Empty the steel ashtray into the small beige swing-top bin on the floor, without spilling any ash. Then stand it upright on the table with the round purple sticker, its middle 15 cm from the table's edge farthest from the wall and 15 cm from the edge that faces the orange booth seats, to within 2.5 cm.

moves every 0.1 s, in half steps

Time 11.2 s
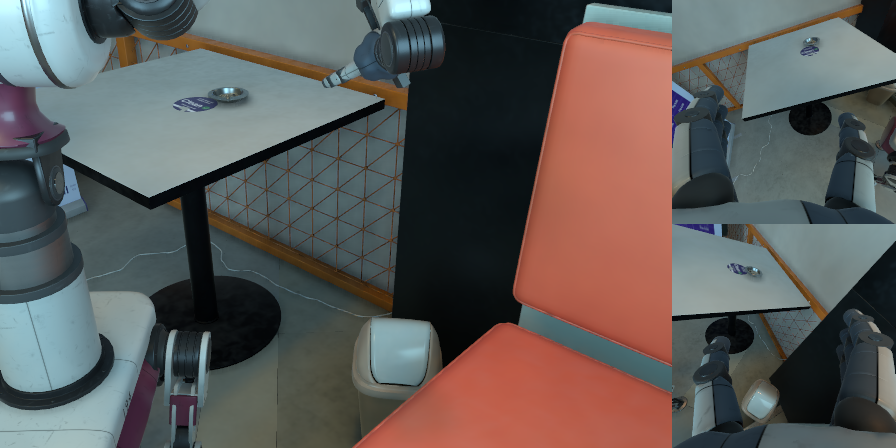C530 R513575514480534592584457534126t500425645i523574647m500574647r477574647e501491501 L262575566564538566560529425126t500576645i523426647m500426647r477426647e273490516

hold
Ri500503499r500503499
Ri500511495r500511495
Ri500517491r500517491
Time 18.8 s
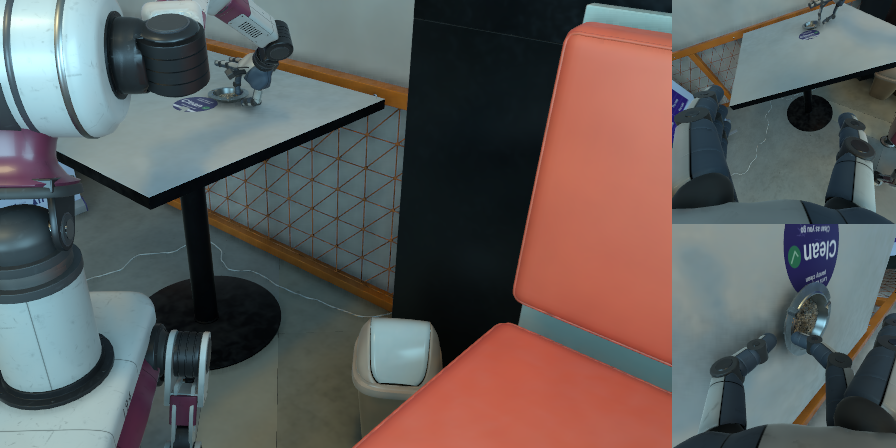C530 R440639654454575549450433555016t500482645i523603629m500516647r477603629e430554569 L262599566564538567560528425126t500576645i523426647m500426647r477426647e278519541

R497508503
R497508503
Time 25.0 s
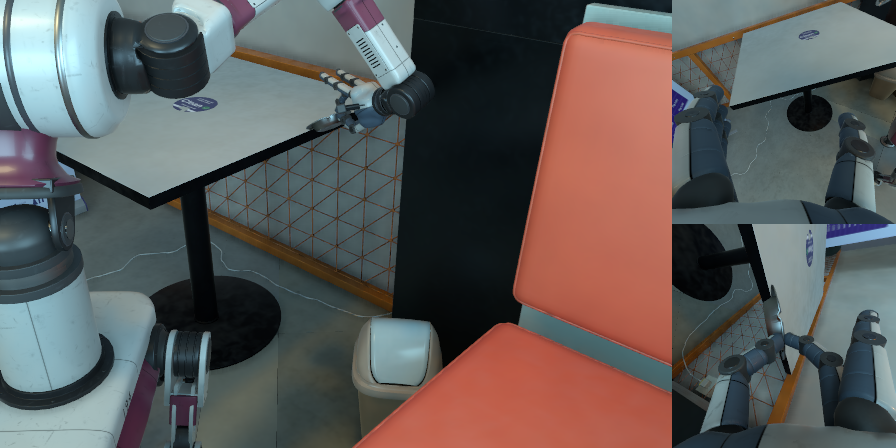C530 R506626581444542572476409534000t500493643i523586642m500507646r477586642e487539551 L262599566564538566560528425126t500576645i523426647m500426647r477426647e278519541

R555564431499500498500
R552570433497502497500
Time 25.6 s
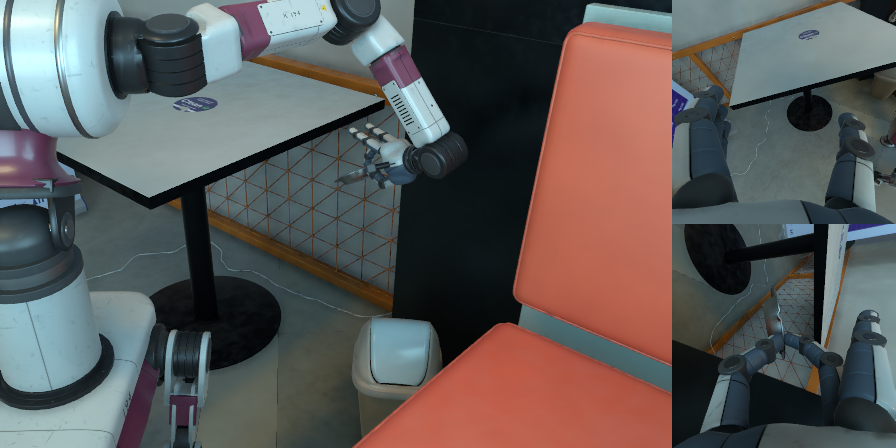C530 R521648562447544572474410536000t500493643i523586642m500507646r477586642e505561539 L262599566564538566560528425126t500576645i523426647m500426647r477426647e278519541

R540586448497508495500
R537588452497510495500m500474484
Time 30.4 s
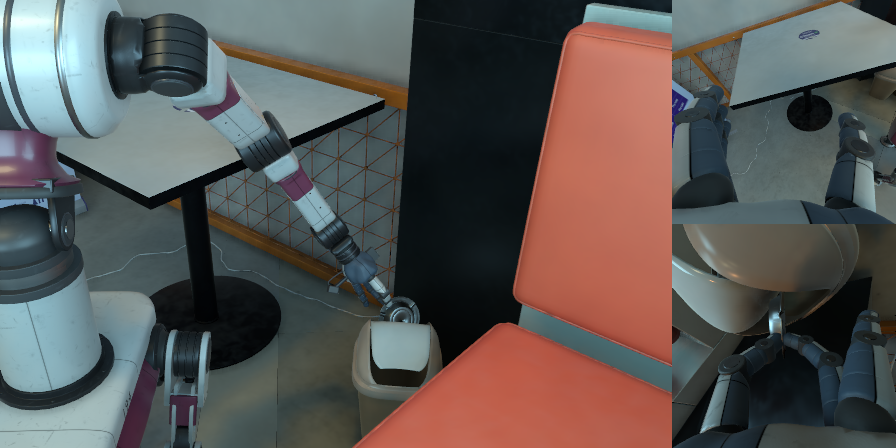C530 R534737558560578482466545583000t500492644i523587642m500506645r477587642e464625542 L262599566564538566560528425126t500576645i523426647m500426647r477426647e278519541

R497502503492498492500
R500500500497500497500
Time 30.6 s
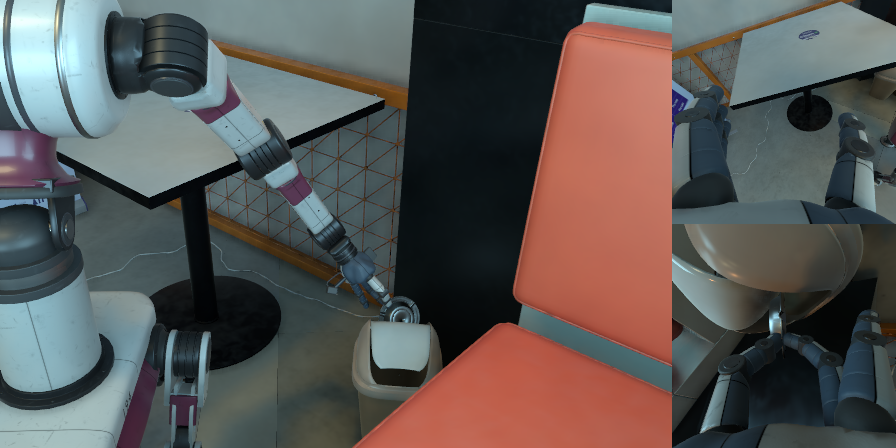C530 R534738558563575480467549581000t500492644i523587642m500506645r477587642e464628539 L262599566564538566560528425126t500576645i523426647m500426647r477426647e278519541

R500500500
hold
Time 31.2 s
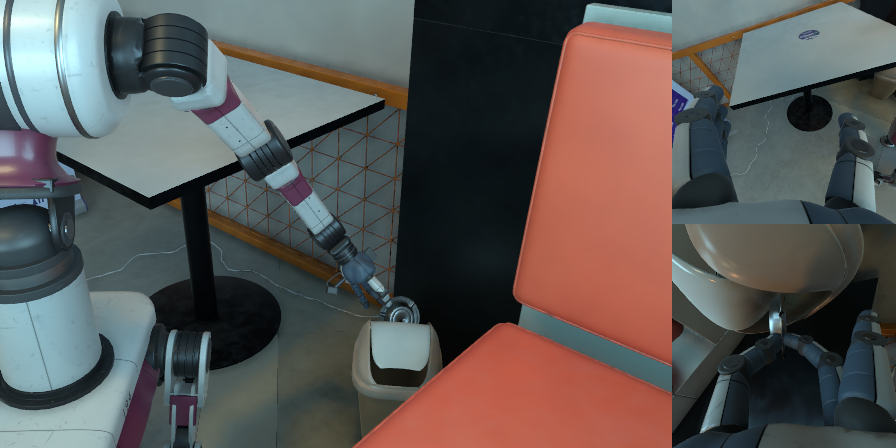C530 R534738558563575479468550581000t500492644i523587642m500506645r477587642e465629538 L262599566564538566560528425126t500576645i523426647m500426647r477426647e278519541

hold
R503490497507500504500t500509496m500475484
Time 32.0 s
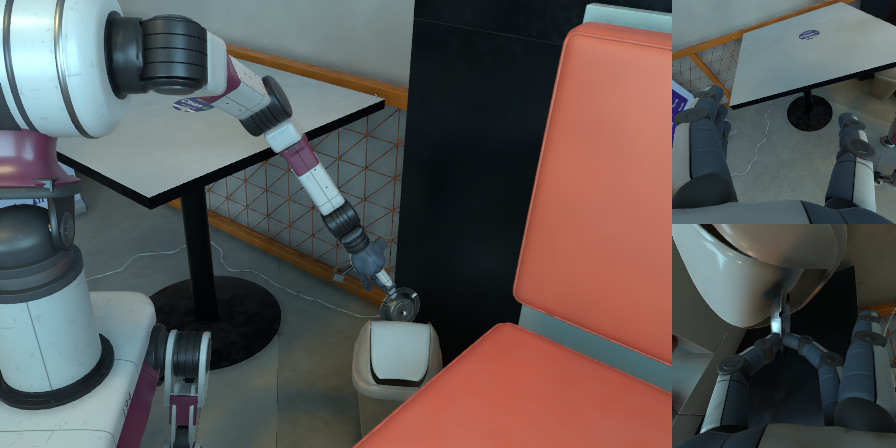C530 R535728556552585494464529589000t500490645i523587642m500506645r477587642e464611554 L262599566564538567560528426126t500576645i523426647m500426647r477426647e278519541

R506460491517502513500m500486493
R506460491517502513500
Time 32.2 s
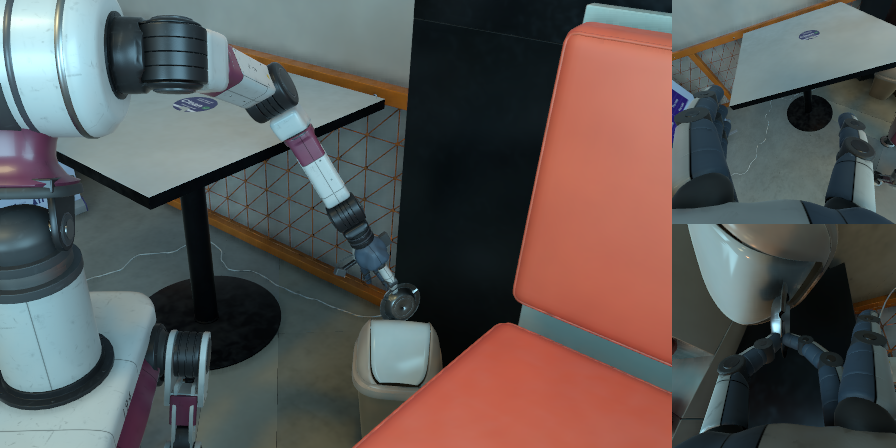C530 R536723555547588501463519591000t500490645i523587642m500506645r477587642e467605556 L262599566564538567560528426126t500576645i523426647m500426647r477426647e278519541

R509460490519502515500
R509454488521502516500
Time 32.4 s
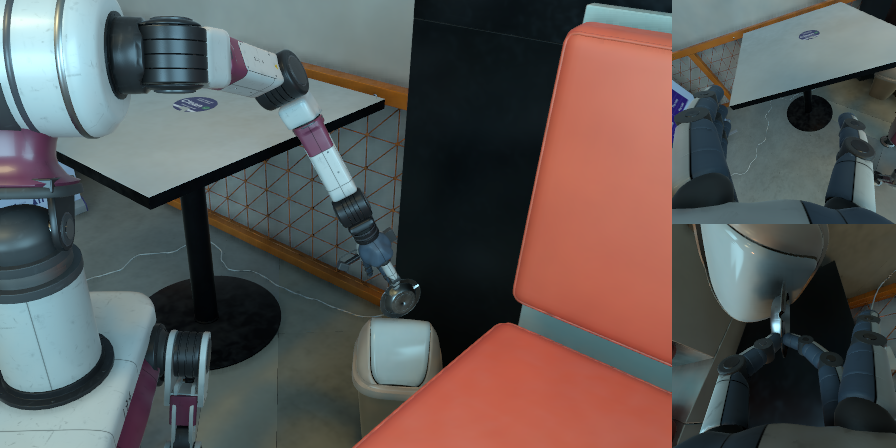C530 R537719554543590507463510592000t500490645i523587642m500506646r477587642e472598557 L262599566564538567560528425126t500576645i523426647m500426647r477426647e278519541

R508444485523500516500m500487493
R501432488524498519500
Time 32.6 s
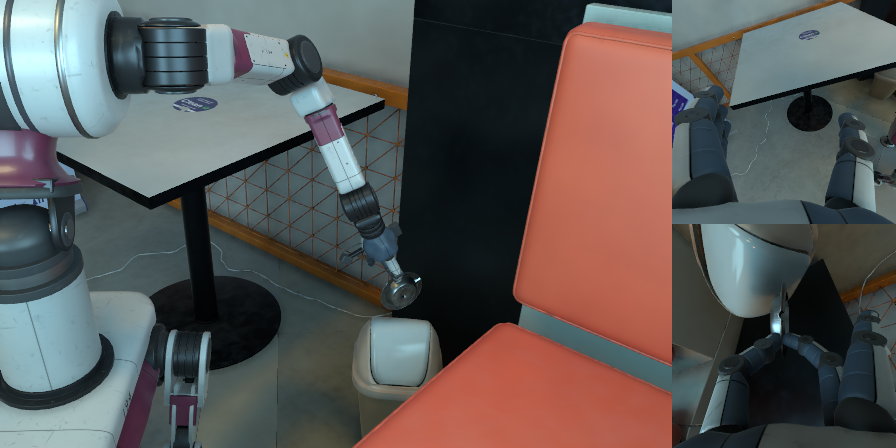C530 R537714553539591513463503593000t500490645i523587642m500506646r477587642e479591557 L262599566564538567560528425126t500576645i523426647m500426647r477426647e278519541

R494420492525496523500
R478410505525492523500
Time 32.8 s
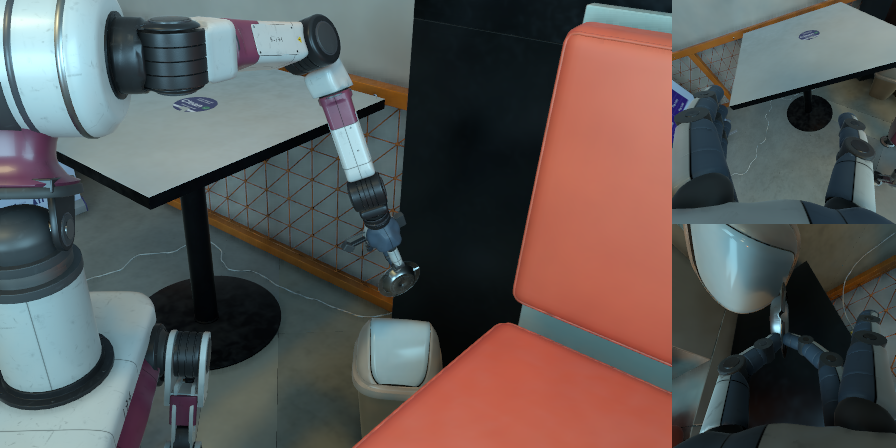C530 R536703552529592525461488591000t500490645i523587642m500506646r477587642e488580554 L262599566564538567560528425126t500576645i523426647m500426647r477426647e278519541

R467404514523488522500
R463400517521486524500
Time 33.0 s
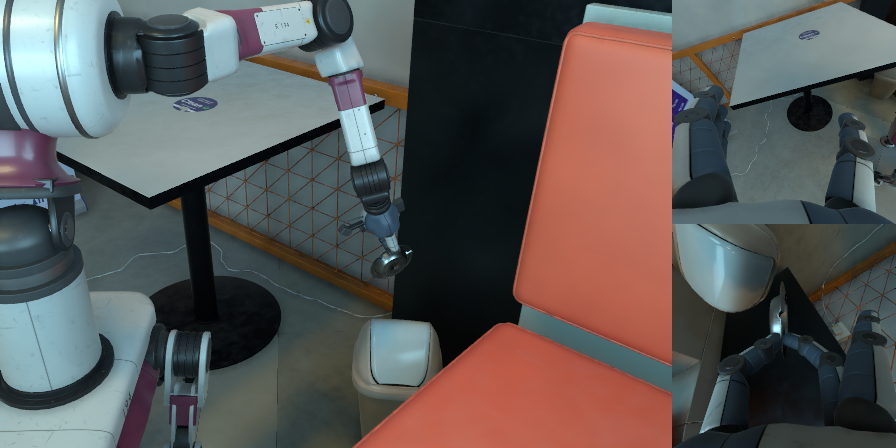C530 R531693554521592534458477588000t500490645i523587642m500506646r477587642e493568551 L262599566564538566560528425126t500576645i523426647m500426647r477426647e278519541

R463400515518484525500
R461402515518482527500
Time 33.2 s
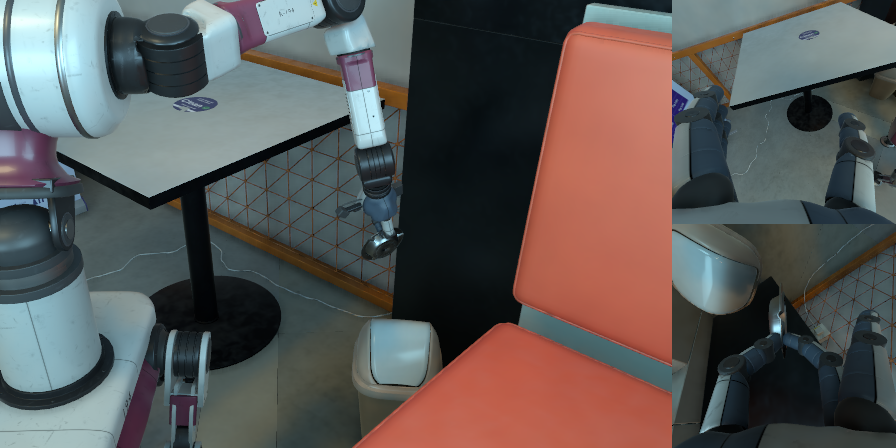C530 R527682556510591541456467583000t500490645i523587642m500506646r477587642e498556546 L262599566564538567560528425126t500576645i523426647m500426647r477426647e278519541

R462402513517482529500
R464406511515480531500
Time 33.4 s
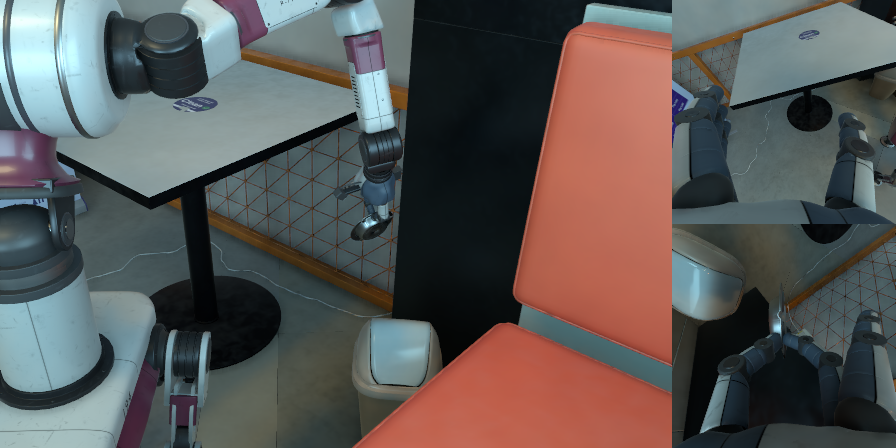C530 R522671558497588548455456578000t500491645i523587642m500506646r477587642e501546540 L262599566564538566560528425126t500576645i523426647m500426647r477426647e278519541

R465408509513478530500
R463412507511478528500
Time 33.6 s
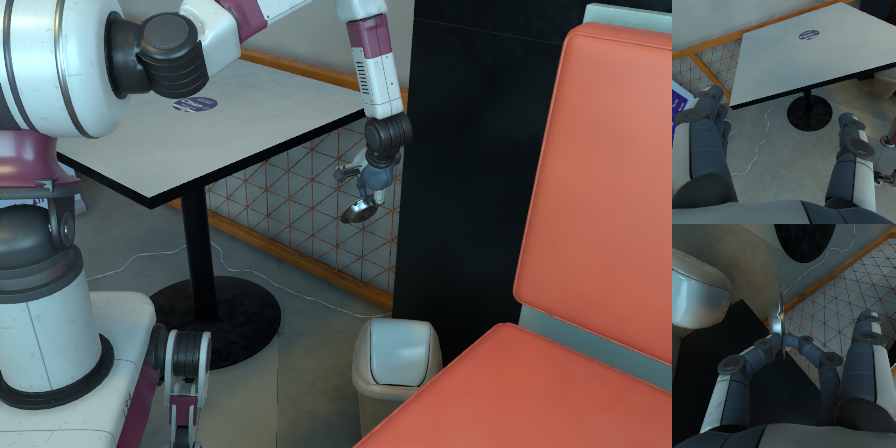C530 R519664559487585551454450573000t500491645i523587642m500506646r477587642e502539536 L262599566564538567560528425126t500576645i523426647m500426647r477426647e278519541

R463414507510478527500
R461418507509476529500
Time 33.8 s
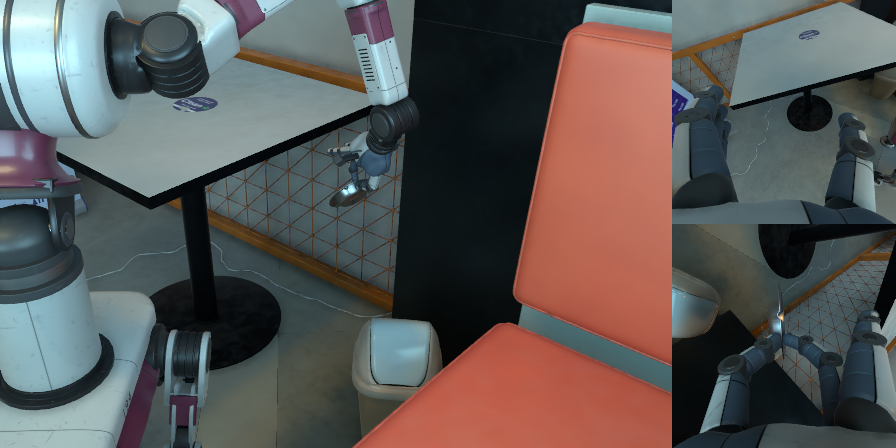C530 R513652560471580553454440566000t500491645i523587642m500506646r477587642e500534536 L262599566564538567560528425126t500576645i523426647m500426647r477426647e278519541

R459422506507474529500
R457426506507474529500e469484523
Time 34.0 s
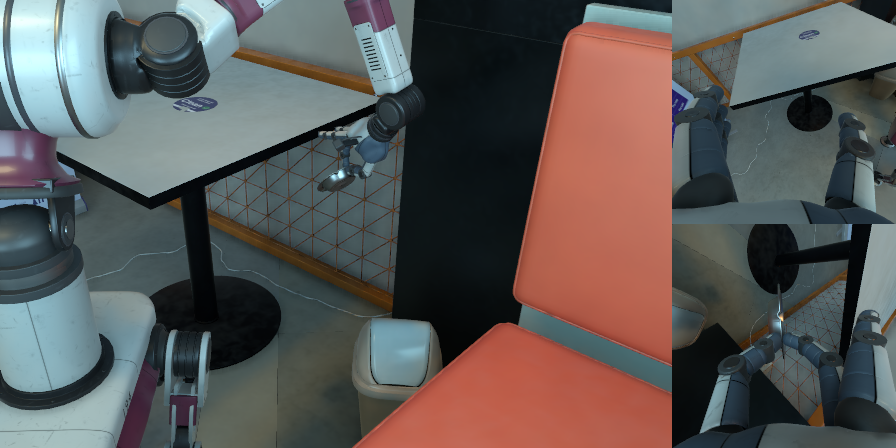C530 R508644561458575552455433559000t500491645i523587642m500506646r477587642e498530536 L262599566564538567560528426126t500576645i523426647m500426647r477426647e278519541

R453428507508474527500e467486525
R449432507506472526500
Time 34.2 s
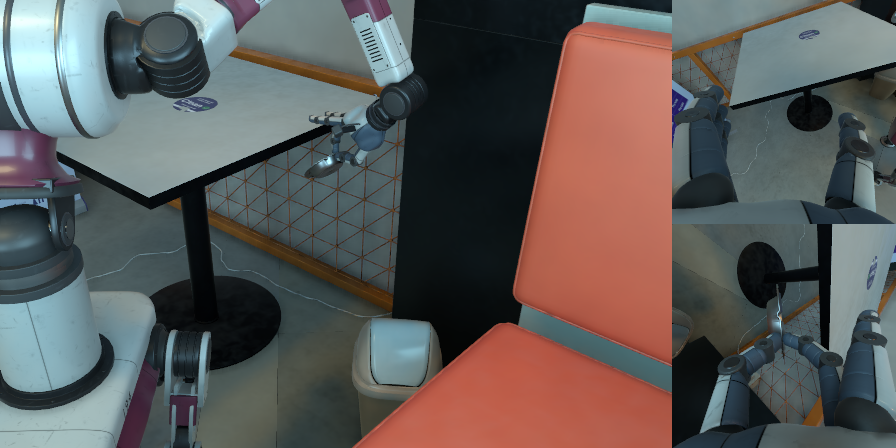C530 R503638561449570550456429555000t500491645i523587642m500506646r477587642e494529539 L262599566564538566560528425126t500576645i523426647m500426647r477426647e278519541

R445434506506470524500
R436440506506470524500e467490523
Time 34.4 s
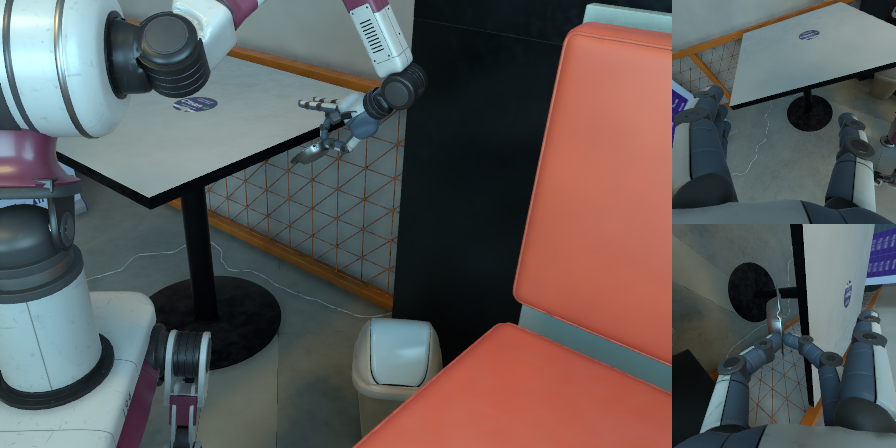C530 R495629562436562544457423546000t500491645i523587642m500506646r477587642e491526539 L262599566564538567560528426126t500576645i523426647m500426647r477426647e278519541

R425446510506470524500e462494529
R416452512505470522500e466488518
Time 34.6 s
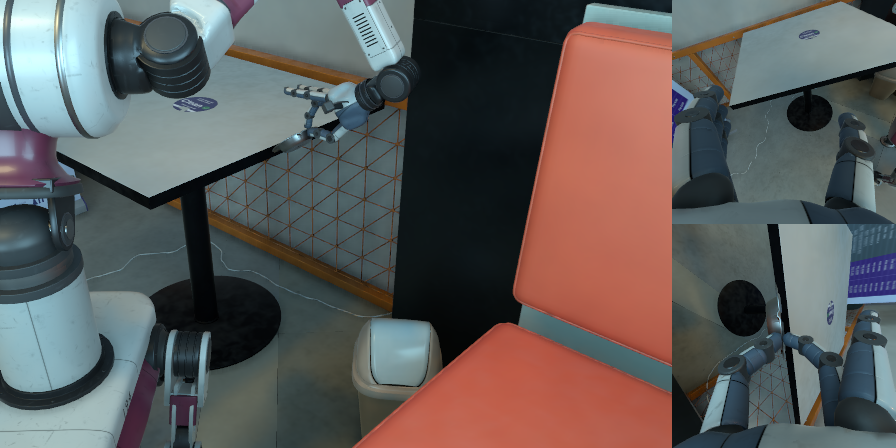C530 R487624563426556538459418540000t500491645i523587642m500506646r477587642e487525543 L262599566564538566560528425126t500576645i523426647m500426647r477426647e278519541

R409456510507468520500e466480512
R401466510508470517500e465486514
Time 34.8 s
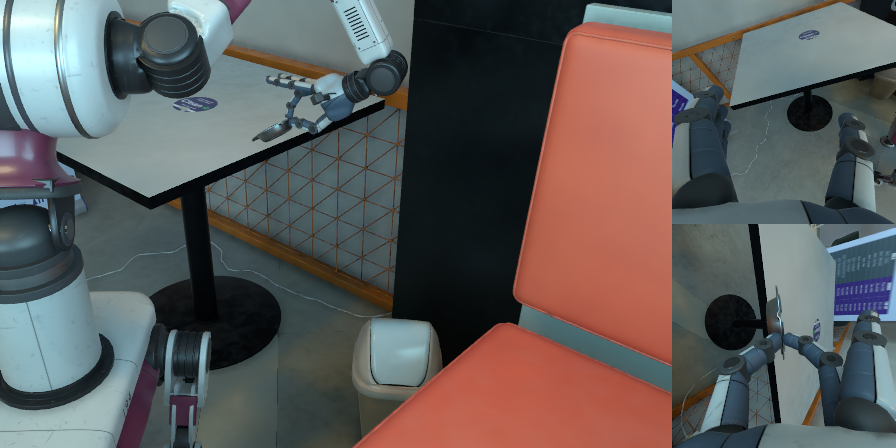C530 R479620563420551532460415535000t500491645i523587642m500506646r477587642e483523544 L262598566564538567560528426126t500576645i523426647m500426647r477426647e278519541

R395476514507472514500e459484516
R395484514508472510500e457484516
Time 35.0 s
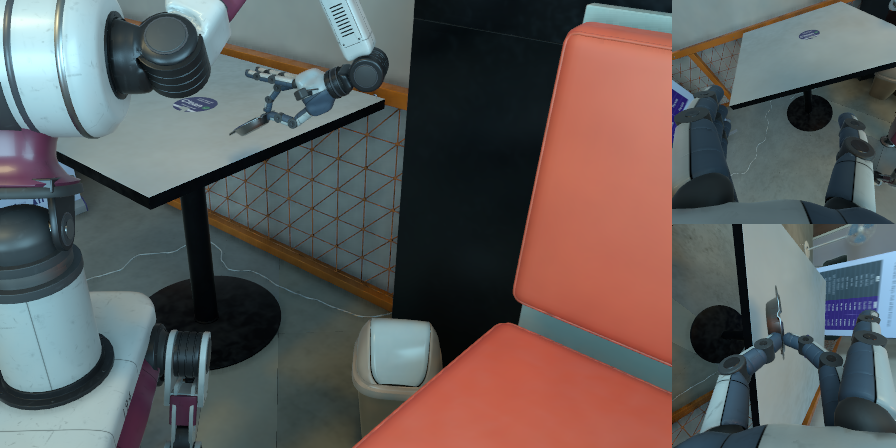C530 R465617565414545523461412527000t500491645i523587642m500506646r477587642e479521546 L262599566564538566560528425126t500576645i523426647m500426647r477426647e278519541

R393492514509474506500
R393502516509478504500
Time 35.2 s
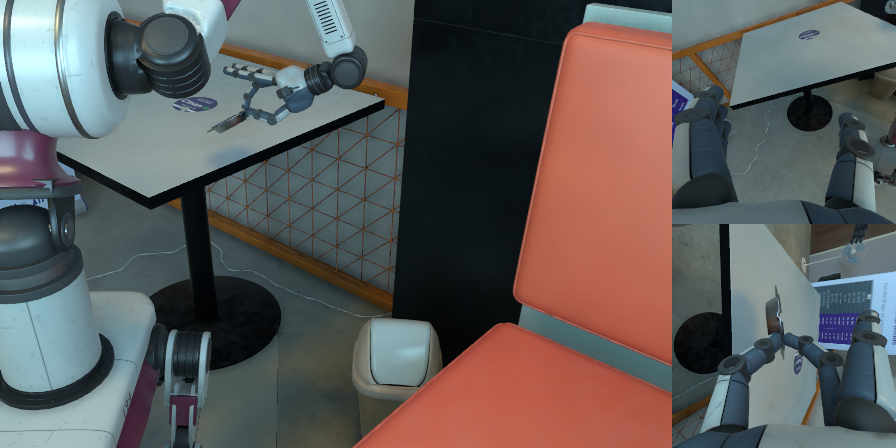C530 R453616567411543516461410520000t500491645i523587642m500506646r477587642e474519548 L262599566564538567560528426126t500576645i523426647m500426647r477426647e278519541

R392510518508480502500
R394516518509482498500
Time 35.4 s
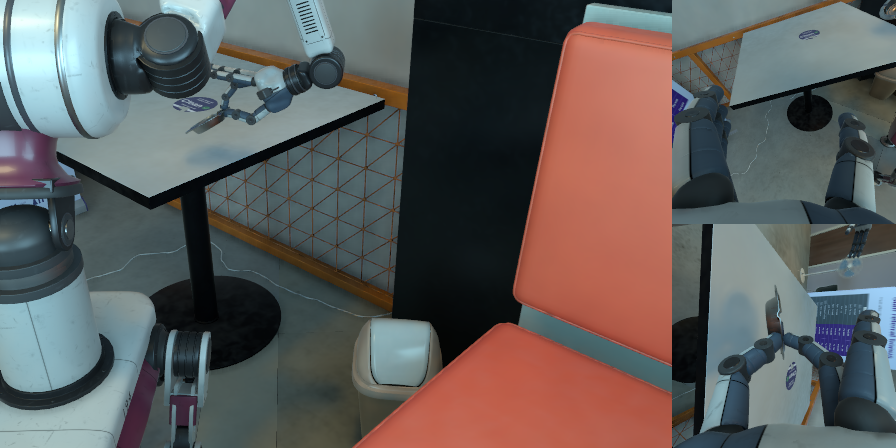C530 R442617569410542511460410515000t500491645i523587642m500506646r477587642e468519550 L262599566564538567560528426126t500576645i523426647m500426647r477426647e278519541

R396518519509484496500
R405520517509486496500
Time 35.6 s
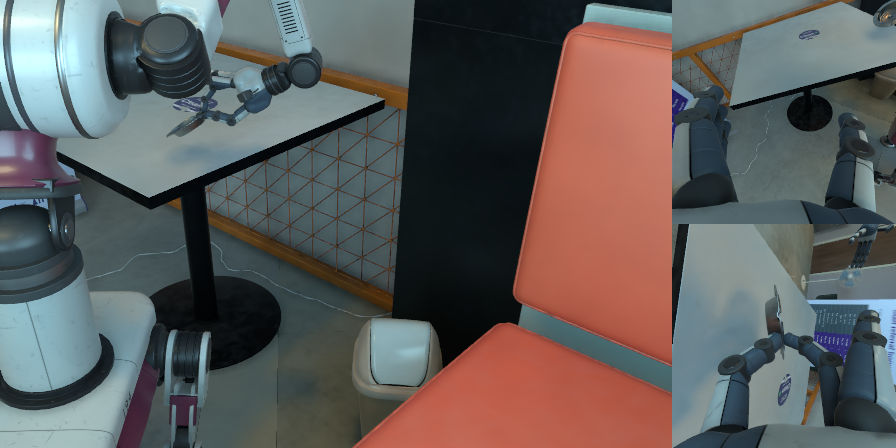C530 R433619570410543508458410510000t500491645i523587642m500506646r477587642e461519553 L262599566564538567560528426126t500576645i523426647m500426647r477426647e278519541

R417522516507490496500
R432522514505492495500
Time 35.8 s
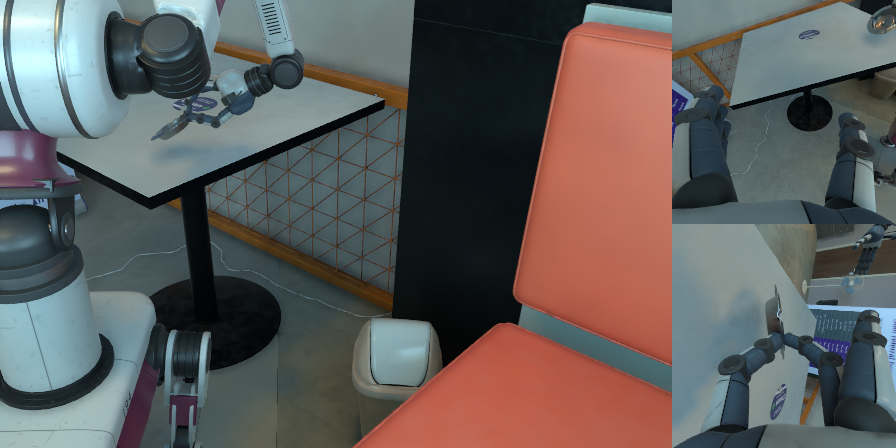C530 R424621572410544505456410506000t500491645i523587642m500506646r477587642e456520555 L262599566564538567560528426126t500576645i523426647m500426647r477426647e278519541

R446520511505494495500
R463522509505496495500
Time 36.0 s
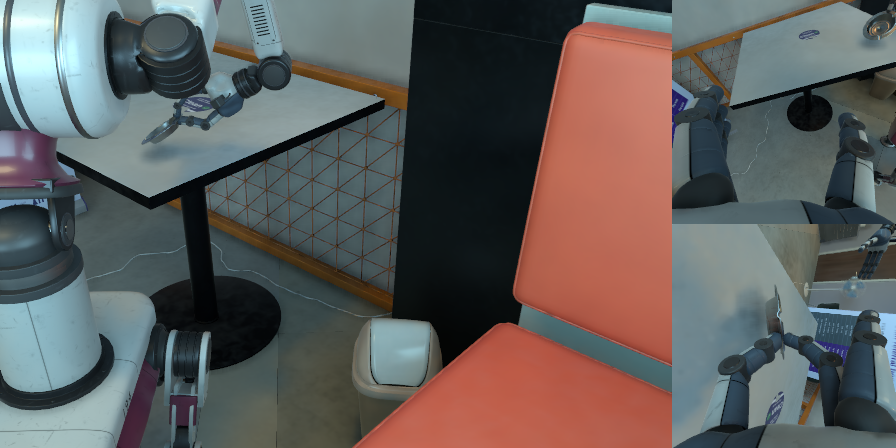C530 R417624574411546503454411503000t500491645i523587642m500506646r477587642e452521556 L262599566564538567560528426126t500576645i523426647m500426647r477426647e278519541

R478528505503498497500
R491530502501498496500
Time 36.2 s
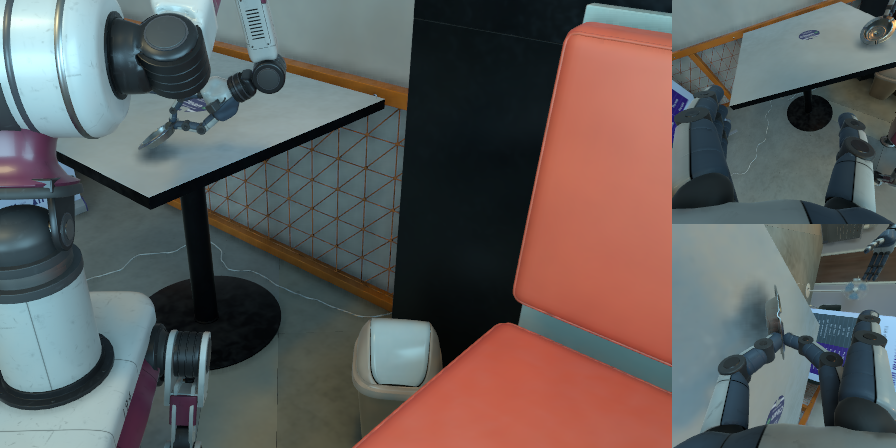C530 R415627574412547503453412502000t500491645i523587642m500506646r477587642e450522558 L262599566564538567560528425126t500576645i523426647m500426647r477426647e278519541

R500532502500500494500
R506530501500500492500
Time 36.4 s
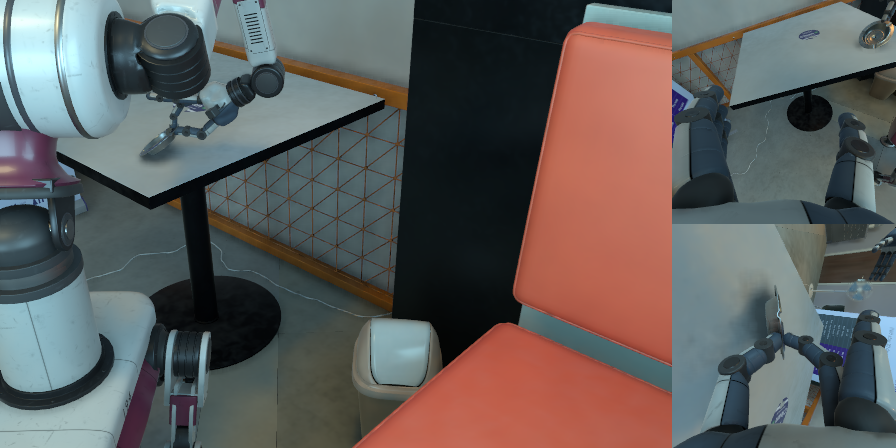C530 R415631574413549502451413502000t500491645i523587642m500506646r477587642e450525559 L262599566564538566560528425126t500576645i523426647m500426647r477426647e278519541

R508528500500500492500
R510526501501500490500
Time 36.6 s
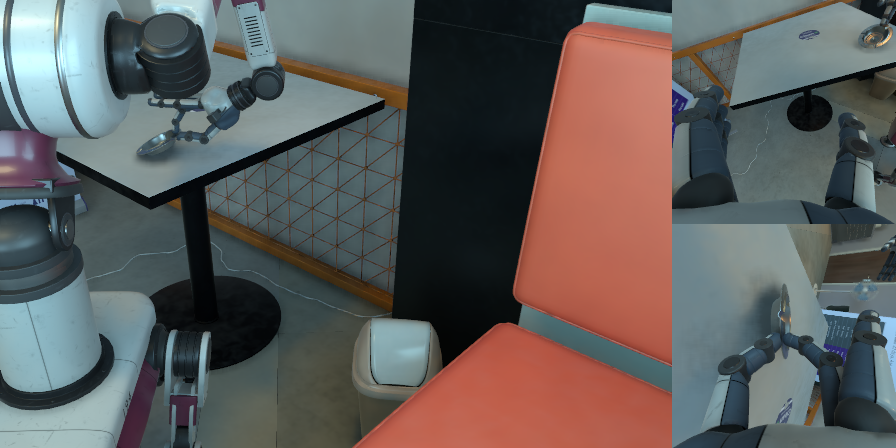C530 R416634574415552502448415502000t500490645i523587642m500506645r477587642e449526560 L262599566564538567560528425126t500576645i523426647m500426647r477426647e278519541

R508522500501500488500
R506518500499500487500
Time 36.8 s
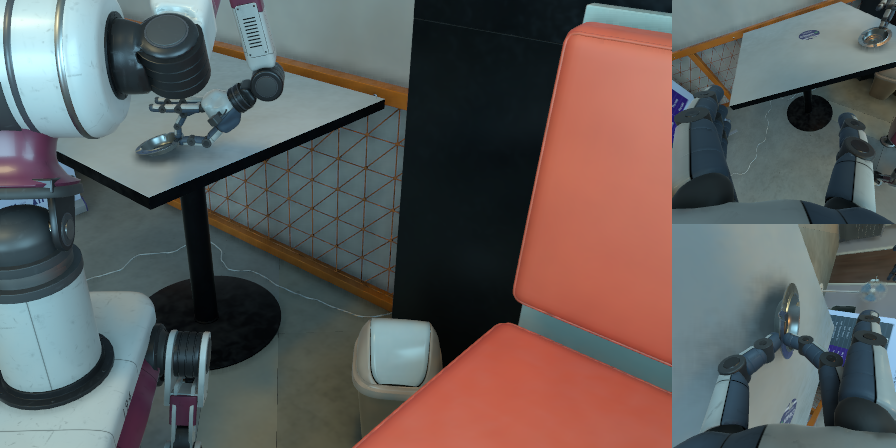C530 R417636574417556502444417501000t500490645i523587642m500506645r477587642e448527561 L262599566564538566560528425126t500576645i523426647m500426647r477426647e278519541

R506516500499500487500
R506514500501500488500
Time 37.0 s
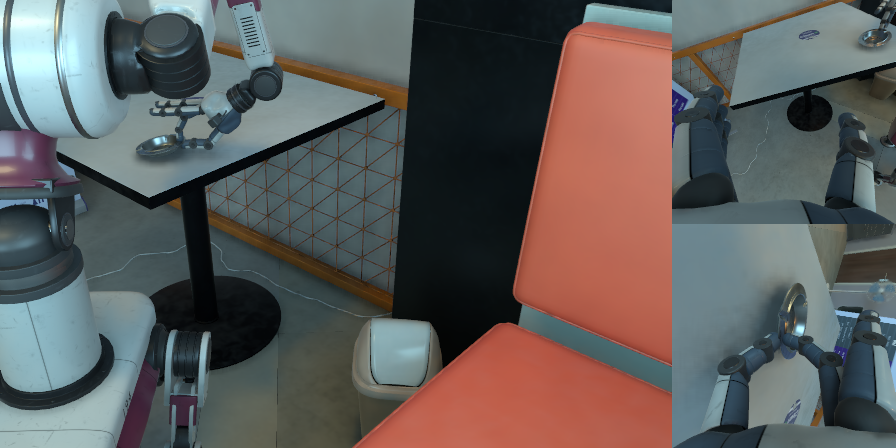C530 R417637574419558502442419502000t500489645i523587642m500506645r477587642e446527561 L262599566564538567560528425126t500576645i523426647m500426647r477426647e278519541

R506512500501500488500e492498498
R506512500501500490500m500488494
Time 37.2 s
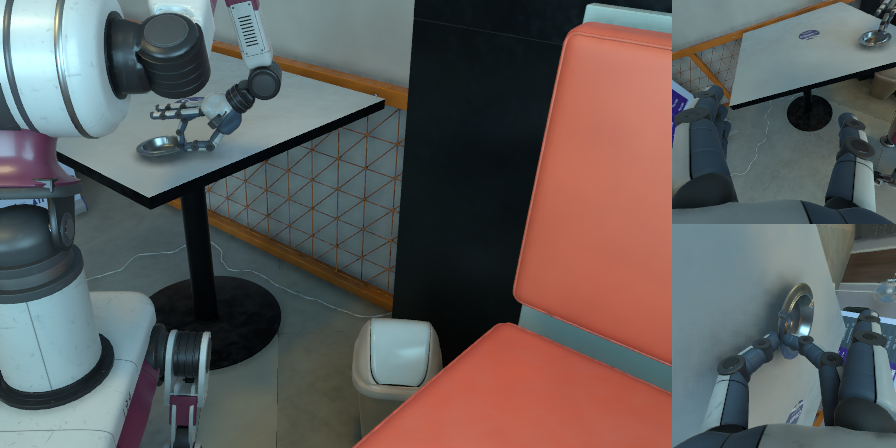C530 R418639574422562502438422501001t500487646i523587642m500506645r477587642e445526561 L262599566564538566560528425126t500576645i523426647m500426647r477426647e278519541

R506512500499500489500
hold
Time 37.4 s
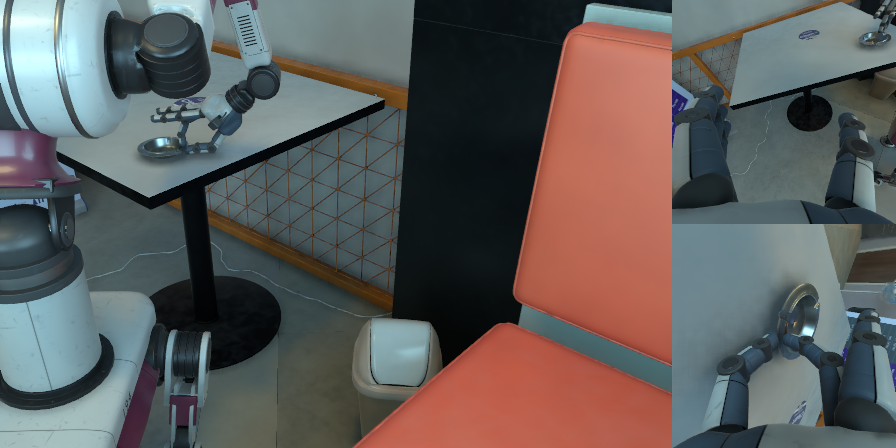C530 R419640574424565502435424502002t500486647i523587642m500506645r477587642e444526561 L262599566564538566560528425126t500576645i523426647m500426647r477426647e278519541

Rt500510495m500489495
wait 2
Rt500508497m500492497
Rt500503499i500501500m500497499r500501500
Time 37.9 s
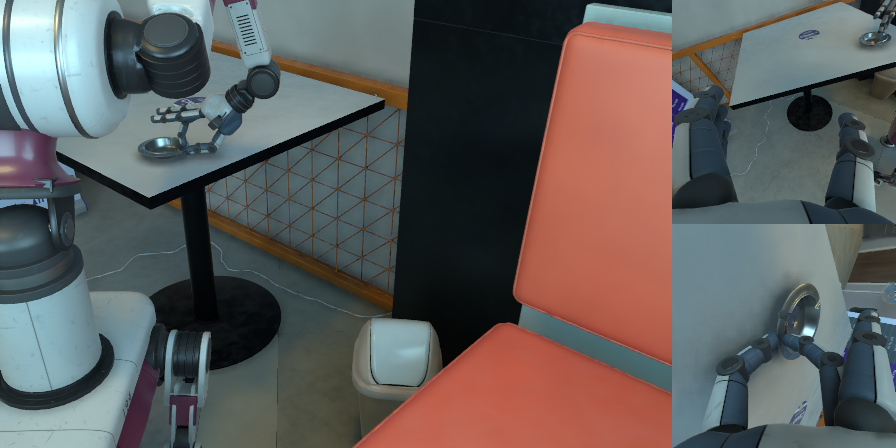C530 R419640574424565502435424502002t500486646i523587642m500506644r477587642e444526561 L262599566564538566560528425126t500576645i523426647m500426647r477426647e278519541

R502500500t500499500m500501500
Rt500498500m500502500
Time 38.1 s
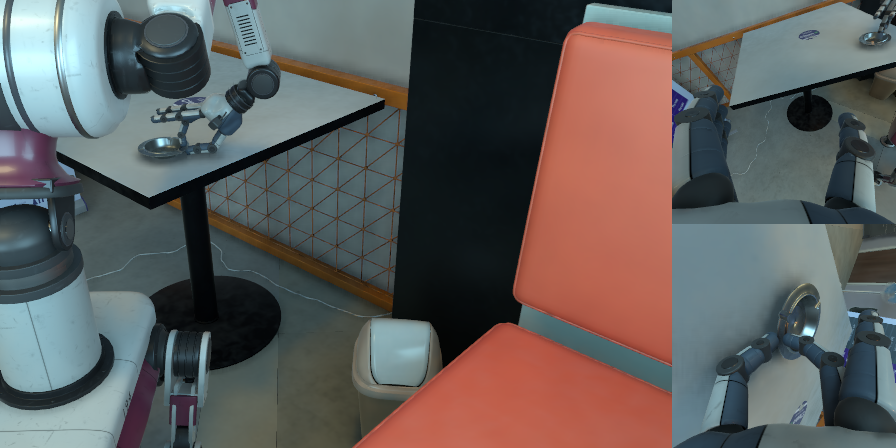C530 R419640574424565502435424502003t500485647i523587642m500506644r477587642e444526561 L262599566564538566560528425126t500576645i523426647m500426647r477426647e278519541

R502498500t500497500m500504500
R502498500t500496500i500498501m500505501r500498501
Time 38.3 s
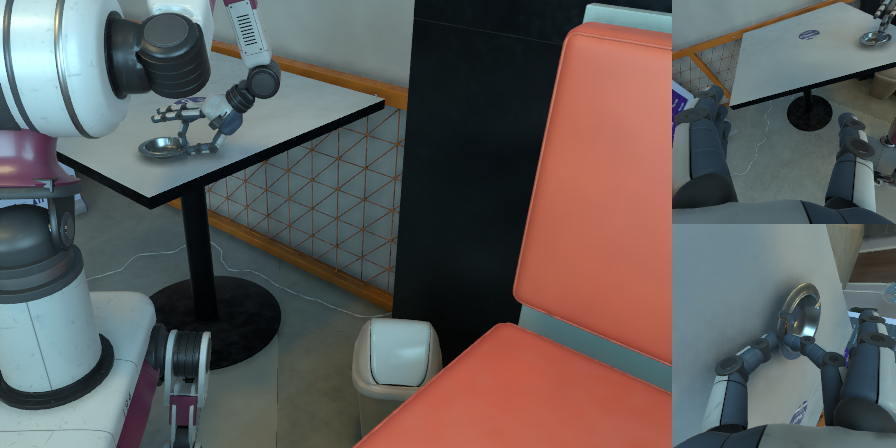C530 R419640574424565502435424502005t500485647i523587641m500507644r477587641e444526560 L262599566564538566560528425126t500576645i523426647m500426647r477426647e278519541

R504498501t500490499i500507495m500512502r500507495
R502500500500500498500t500491498i500512492r500512492
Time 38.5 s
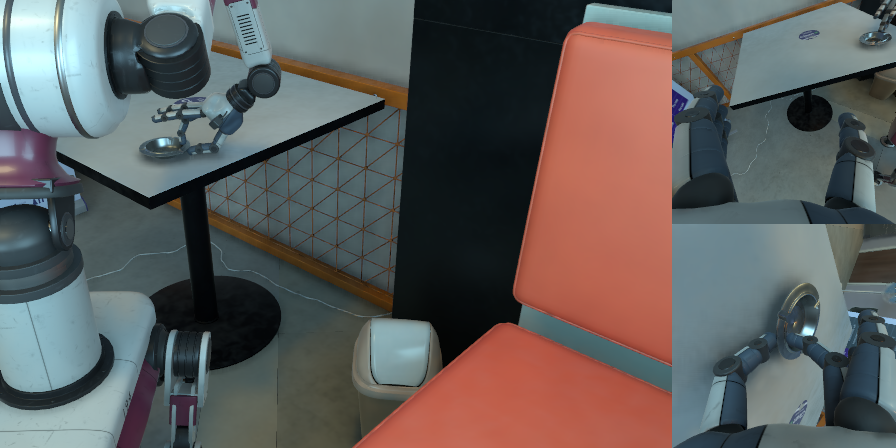C530 R420640574424565502435424502012t500482646i523587641m500512645r477587641e444526560 L262599566564538567560528425126t500576645i523426647m500426647r477426647e278519541

R494502500500500485500t500491498m500508501
R486504498501500471500i500510492m500504501r500510492
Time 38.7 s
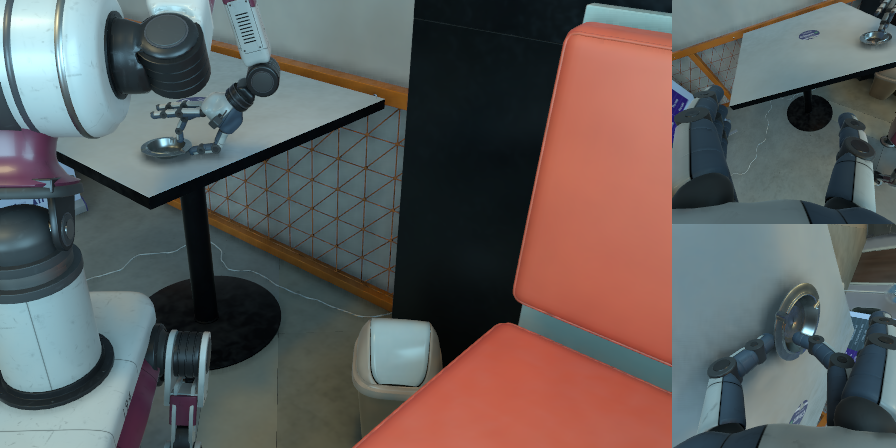C530 R420640574425566502434425502019t500480644i523594636m500518646r477594636e441524560 L262599566564538567560528425126t500576645i523426647m500426647r477426647e278519541

R484504500501500465500t500492500
R485504500499500463500t500493501i500504496m500502500r500504496
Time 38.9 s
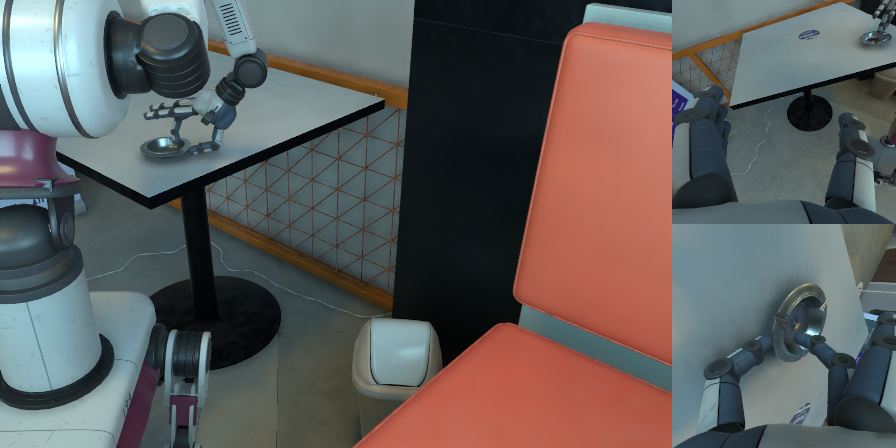C530 R418640574434575502425434502023t500479643i523599632m500520646r477599632e432521557 L262599566564538567560528426126t500576645i523426647m500426647r477426647e278519541

R488504499498502467500t500493502i500502498r500502498
R490504499499502471500m500501500e441482472
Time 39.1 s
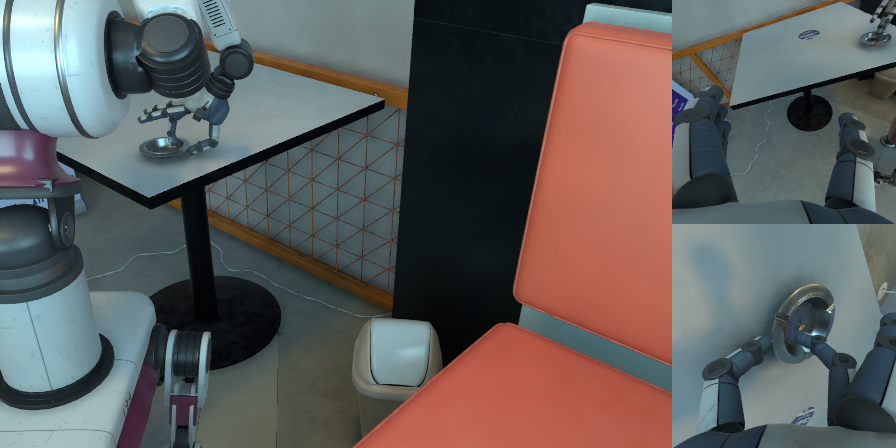C530 R417640574447585502415447503025t500478643i523601630m500521646r477601630e423518554 L262599566564538567560528425126t500576645i523426647m500426647r477426647e278519541

R494504499500500477500t500493503i500501499r500501499e471480478
R498504500501498482500
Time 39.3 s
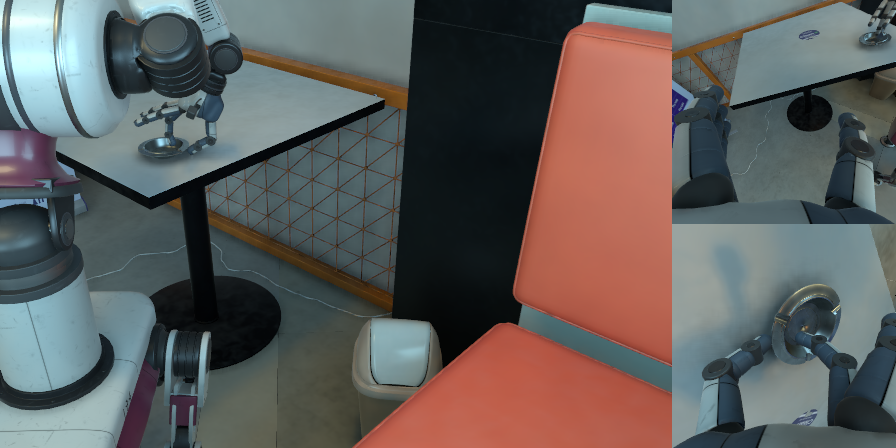C530 R417640574454589502411454503026t500478643i523602630m500521647r477602630e419516552 L262599566564538567560528425126t500576645i523426647m500426647r477426647e278519541

R502502500499500487500t500494503e492490490
R504500501500500492500t500488503m500505500
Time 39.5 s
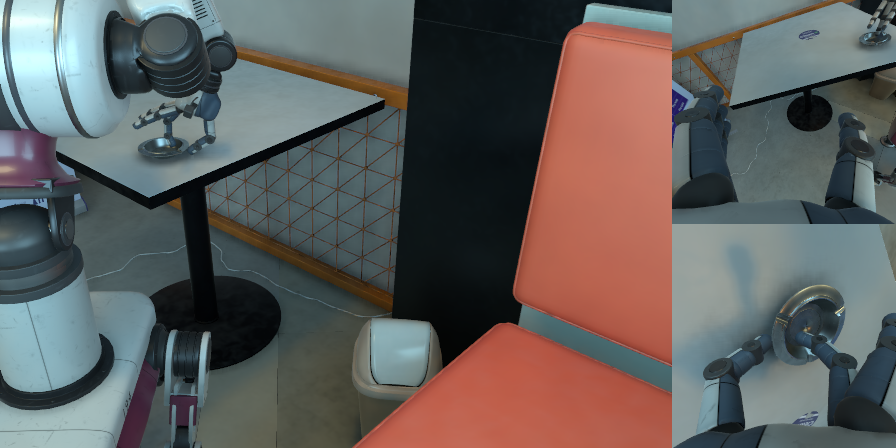C530 R417640574459591502409459503026t500477644i523602629m500521647r477602629e417515550 L262599566564538566560528425126t500576645i523426647m500426647r477426647e278519541

R510492501499500496500t500487503e514486493
R513482499t500487502e521482491
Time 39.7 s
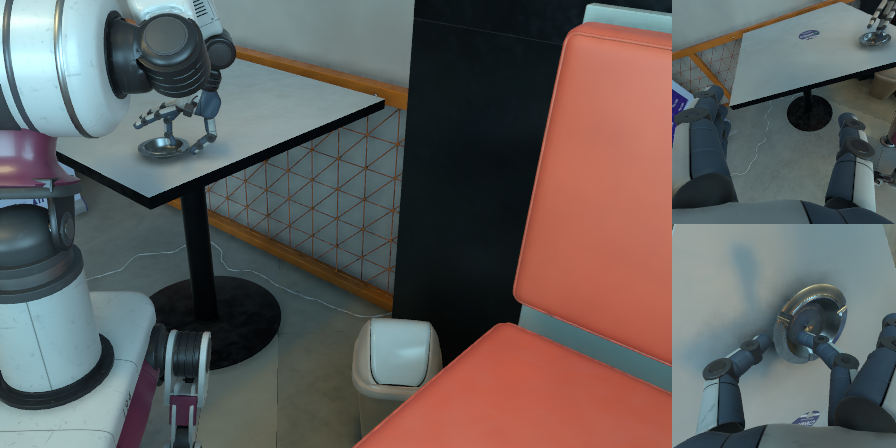C530 R418640574461592501408461503034t500473645i523602629m500524647r477602629e418514549 L262599566564538566560528425126t500576645i523426647m500426647r477426647e278519541

R515464500500500506500t500490501
R519446499500500515500t500501499
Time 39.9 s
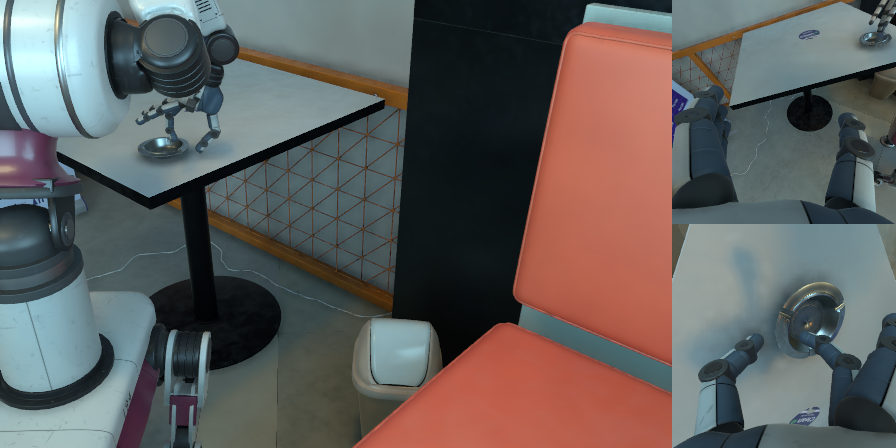C530 R419636574459591502409459503043t500466646i523602629m500526647r477602629e421511548 L262599566564538566560528425126t500576645i523426647m500426647r477426647e278519541

R529430499500500523500t500506499
R537424501499500527500t500507499
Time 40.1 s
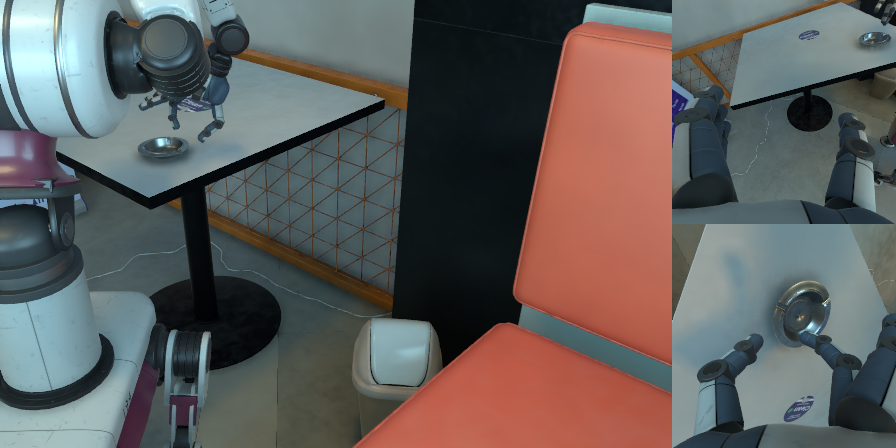C530 R422629574452588502412452503041t500467646i523602629m500526647r477602629e426507545 L262599566564538567560528425126t500576645i523426647m500426647r477426647e278519541

R537428499499500527500
R530438497500500523500
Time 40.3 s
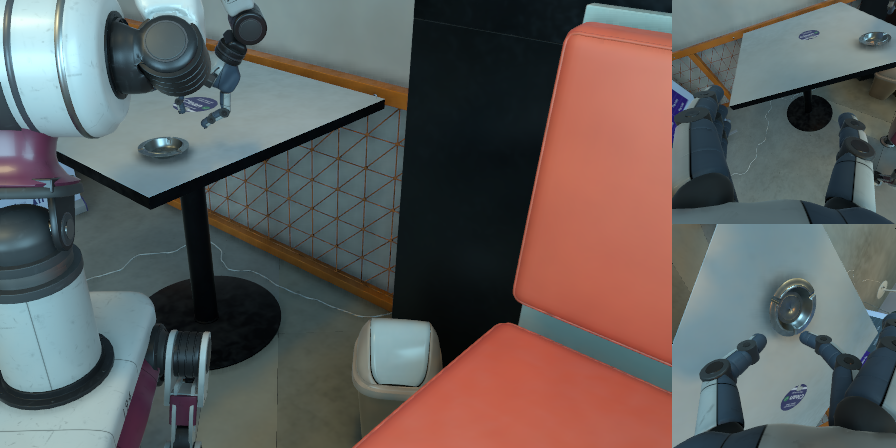C530 R426621574444583502417444503038t500471645i523602629m500526647r477602629e433503543 L262599566564538566560528425126t500576645i523426647m500426647r477426647e278519541

R517464498500500515500
hold
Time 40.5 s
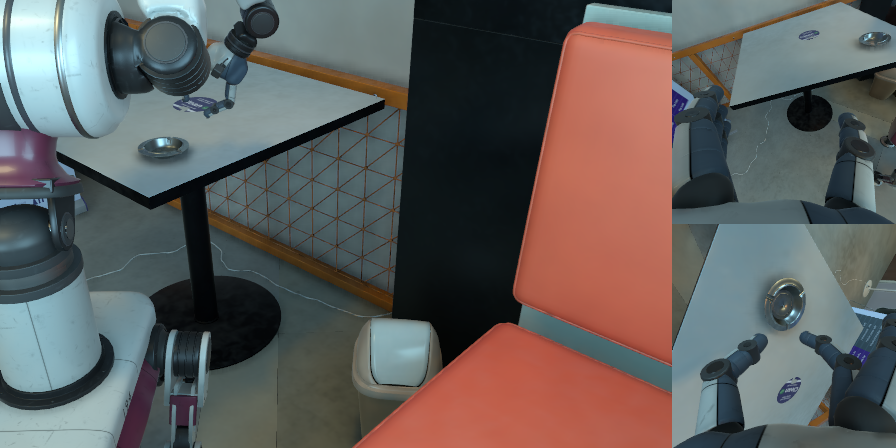C530 R428616574439579503421439502037t500471645i523602629m500526647r477602629e437501541 L262598566564538567560528425126t500576645i523426647m500426647r477426647e278519541

hold
hold
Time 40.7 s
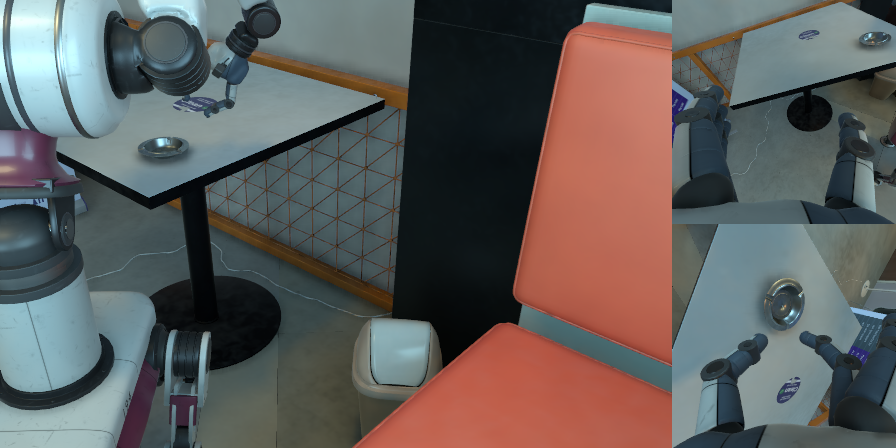C530 R428616574439579503421439503037t500472645i523602629m500526647r477602629e437502541 L262599566564538566560528425126t500576645i523426647m500426647r477426647e278519541

hold
hold
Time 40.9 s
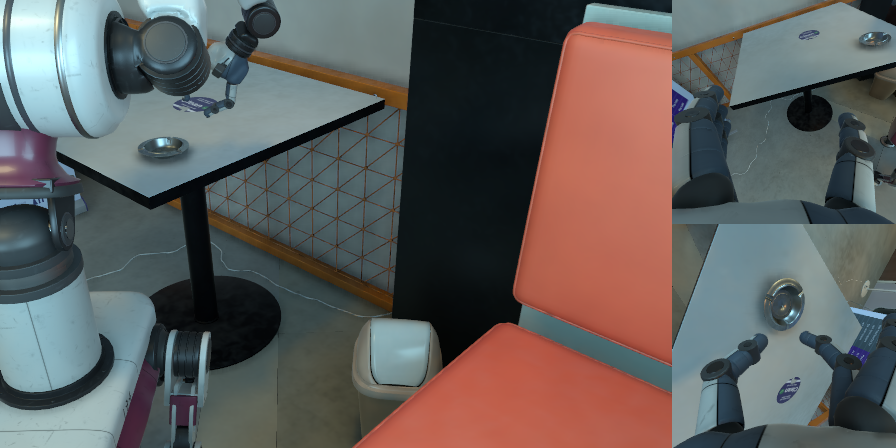C530 R428616574439579503421439502037t500472645i523602629m500526647r477602629e437501541 L262599566564538567560528425126t500576645i523426647m500426647r477426647e278519541

hold
hold
